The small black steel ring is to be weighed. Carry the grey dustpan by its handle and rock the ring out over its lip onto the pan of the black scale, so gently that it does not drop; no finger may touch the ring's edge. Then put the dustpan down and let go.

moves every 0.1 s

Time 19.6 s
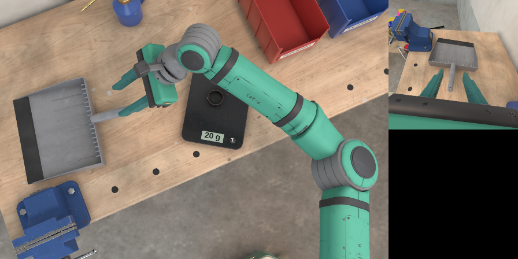C579 R461722311435574483475500597056e583696269

done
